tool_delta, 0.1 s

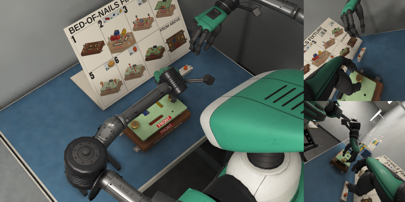R 146 1014 984, -28 93 -25, -69 -37 -62, 38, tips 15 20 124, 24 73 126, 6 74 125, -10 40 66, -21 39 60. L 49 1066 844, -1 100 5, 8 5 -100, 38, tips 15 -20 124, 24 -73 125, 6 -73 125, -10 -40 66, -21 -39 60. Camera 1156, -1 80 61, 100 1 0

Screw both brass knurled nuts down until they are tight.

R500500500500500500501t500500500i500500500m499501500r500500500l501500499 L500501505500500500500t500500500i500500500m500500500r500500500l501499499
